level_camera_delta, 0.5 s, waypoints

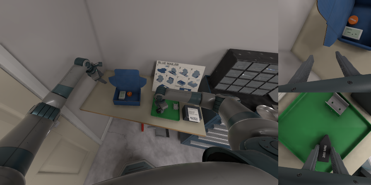R 186 772 446, 16 98 7, 39 0 -92, 35. L -306 596 651, 16 88 45, 44 34 -83, 72. Base. Head -12 50. Camera 793, 0 77 64, 100 0 0

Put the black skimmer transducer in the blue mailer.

R479419515500478500490 L500500500 B500500500
